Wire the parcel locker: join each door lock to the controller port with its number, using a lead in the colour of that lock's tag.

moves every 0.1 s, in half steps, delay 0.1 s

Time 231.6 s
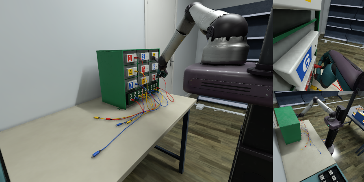C518 R547563541464586537567496574000t517536606i518557608m506545563r490543556l478541551e581454453

hold
hold
R501496496t501512494i502488493
Rt499500500i500499500
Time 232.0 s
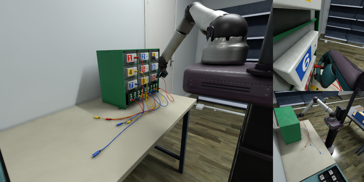C518 R547563541464586537567496574000t517535606i518557608m506545563r490543556l478541551e581454453

Rt499498500i499502500
Rt500496500i497503499
Rt500492501i499509499m500499503r500499502l500499501
Ri498508498m500499506r500500504l501497503
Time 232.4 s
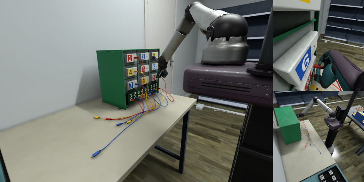C518 R547563541464586537567497574005t517533606i519560609m506545563r490543556l478541551e581453453

Rt500497500i498506499m500500507r500499505l501498505
Ri499501499m500500506r500499503
R505490494i500499500m500500506r500497504
R511476488r500498504l500501503
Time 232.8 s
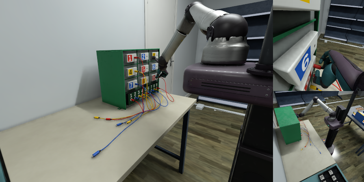C518 R547563541464586537567496574012t517528607i517567607m506544570r490542561l479539555e581453453

R521464481l500500504
R534458470l500500503
R553456457r500500502e542450469
R573454439e559442459
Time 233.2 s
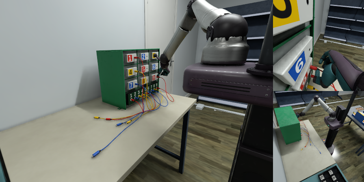C518 R551558538464586537567496574012t517528606i517566608m506543574r490540565l478539559e583449451

R580452412500498500500e573432447
R571452381500492500500e578424433
R530460356500484500500e566430432
R474472348500476500500e541444443
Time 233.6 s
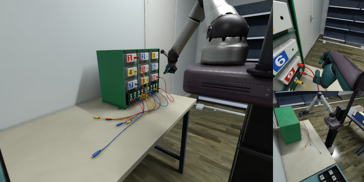C518 R563550524464586536566496575012t517528606i517566608m506543574r490540566l478539559e594438443

R424484349500470500500e514462463
R394494352500468500500e494476481
R384498357500466500500e480484493
R381500357499466502500e470490501
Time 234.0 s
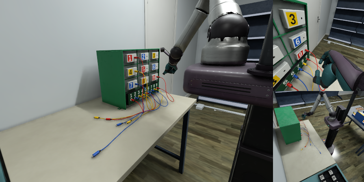C518 R552548500459586530553496584012t517528606i517566608m506543574r490540566l478539559e598431435

R381498357499466502500e459494505
R381498357499466502500e450500511
R381498357500466500500e439506516
R381500357500466500500e429512520
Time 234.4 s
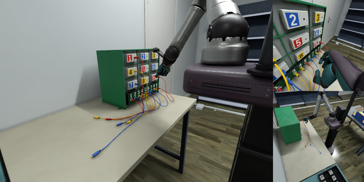C518 R532548477453586522537496593012t517528606i517566608m506543574r490540566l478539559e592430436

R383504359500464500500e420522526
R383512359500462500500e411532532
R385524363500456500500e403550539
R385542365499450502500e398570545
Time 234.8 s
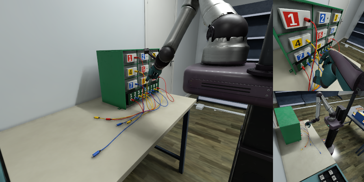C518 R512549454450586512517496598012t517528606i517566608m506543574r490540566l478539559e580432440

R389564373499442502500e400590549
R397588383499434502500e405610550
R406608398500428500500e417622546
R418620411500426500500
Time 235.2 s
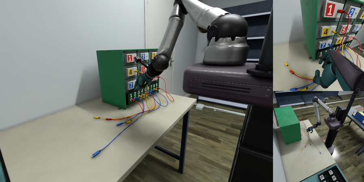C518 R494559433449586495485496599012t517528606i517566608m506543574r490540566l479539559e563445447

R431622425500432500500
R444618440500442500500
R458608455500458500500
R471596469500472500500
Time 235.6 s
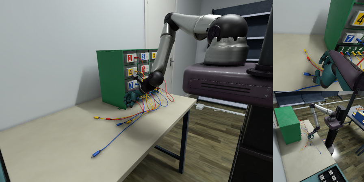C518 R482579421454586477450496587012t517528606i517566608m506543574r490540566l479539559e552465453

R481580482500484500500
R488562489
R495542494
hold
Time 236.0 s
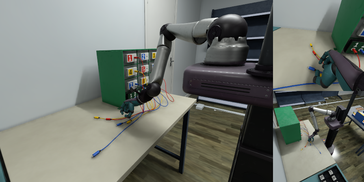C518 R478592417457586473442497582012t517528606i517566608m506543574r490540566l479539559e547478454

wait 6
R502500501
hold
hold
hold
R492508497499500502500
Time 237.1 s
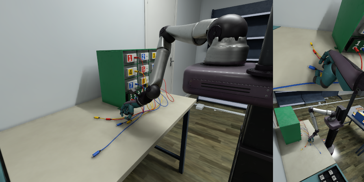C518 R478594417457586473442497582012t517528606i517566608m506543574r490540566l479539559e546481454

R482520494
R471530492
R469536492
R475538494
